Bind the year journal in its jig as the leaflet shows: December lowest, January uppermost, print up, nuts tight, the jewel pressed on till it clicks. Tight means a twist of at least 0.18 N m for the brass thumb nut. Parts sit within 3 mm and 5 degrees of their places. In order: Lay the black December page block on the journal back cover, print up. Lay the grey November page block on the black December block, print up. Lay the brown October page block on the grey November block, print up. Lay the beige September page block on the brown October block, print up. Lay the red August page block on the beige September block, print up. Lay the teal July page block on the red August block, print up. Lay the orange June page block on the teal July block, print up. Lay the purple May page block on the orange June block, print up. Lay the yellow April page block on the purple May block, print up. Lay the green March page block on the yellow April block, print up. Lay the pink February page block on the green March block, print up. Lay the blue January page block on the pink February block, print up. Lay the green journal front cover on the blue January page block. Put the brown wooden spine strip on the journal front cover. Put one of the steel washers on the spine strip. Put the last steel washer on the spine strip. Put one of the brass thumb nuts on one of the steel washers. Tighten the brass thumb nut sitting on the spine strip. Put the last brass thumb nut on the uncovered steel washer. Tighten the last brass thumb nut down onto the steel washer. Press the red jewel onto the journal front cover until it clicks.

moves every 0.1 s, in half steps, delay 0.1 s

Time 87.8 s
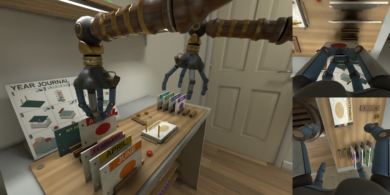C517 R545537417485599504503496600177t500401679i599500679m500599679r401500679e647470365 L457548370499600500512500401005t500512678i511501678m499487678r488499678e543462312

R464494471512462535500 L568470581501498497500r519503488
R475496479514460538500 L574472574500490491500
R484496486512460539500 L578472565497478486500
R490498490512460539500 L579478551497464477500m503518489
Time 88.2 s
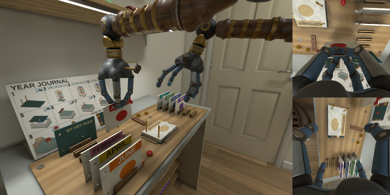C517 R536536412460592504477485596178t500401679i599500679m500599679r401500679e653469357 L472543387503600500517499402005t500512678i511501678m499487678r488499678e547462316

R494500494514460538500 L576482536496454471500e501484540
R495500496513460536500 L574482528494450467500
R495500496513460536500 L575484526494450467500
R495502496514460538500 L572484525495450466500m504518489r519504488
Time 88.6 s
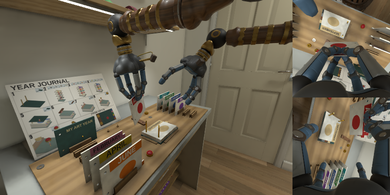C517 R533536410437578496455468583178t500401679i599500679m500599679r401500679e660467352 L490539395523597500548488413005t500512678i511501678m499487678r488499678e548459323

R494504497514460538500 L573484522495448466500
R488508495513462536500 L572486520495450469500
R481510494511464533500 L567488519496454471500
R476512493508476523500 L550488514497464477500
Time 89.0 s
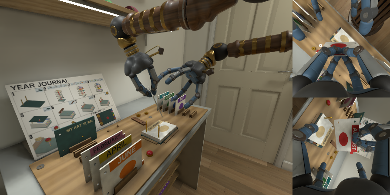C517 R530537409422560482445447564178t500401679i599500679m500599679r401500679e662468355 L506535401543590509572471437005t500512678i511501678m499487678r488499678e552459325

R476512493505488513500 L534492509500476482500
R485508492 L518496504501488488500t500487492i479497487m505518489r519505488
R495502496500498500500 L505498497500496496500
hold
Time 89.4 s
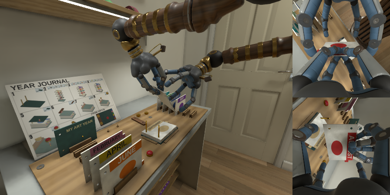C517 R525539407419553476444440557178t500401679i599500679m500599679r401500679e659469360 L513534404550585515578463449005t500512678i511501679m499487678r488499678e554460324

hold
R492508493499500503500t500503500i498500500m500498500r503500500
R479518491497498504500t500505500i496500500m500496500r506500500
R476518490m500496500 Lr519506488
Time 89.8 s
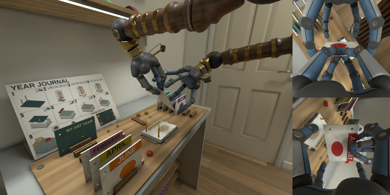C517 R524540406418552475444440557175t500403679i598500679m500598679r403500679e658469361 L513534404551585515578463449005t500512678i511501679m499487678r488499678e554460324

R480514492t500503500i496500500m500496500r506500500
R490508494500500500500t500502500i496500500m500496500r506500500
Rt500502500i496500500m500496500r506500500
Rt500502500i496500500m500496500r506500500
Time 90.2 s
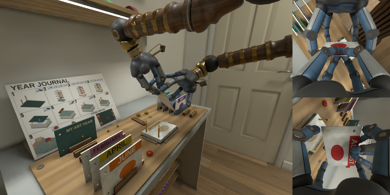C517 R520543405418552474444440557165t500408679i593500679m500592679r411500679e655470364 L513534404551585515578462449005t500512678i511501679m499487678r488499678e554460324

Rt500503500i496500500m500496500r506500500 L504498498
R501500497t500503500i496500500m500496500r506500500 Li479496486m506518489r519507488
Rt500504500i496500500m500495500r501500500
Rt500504500i496500500m500501500
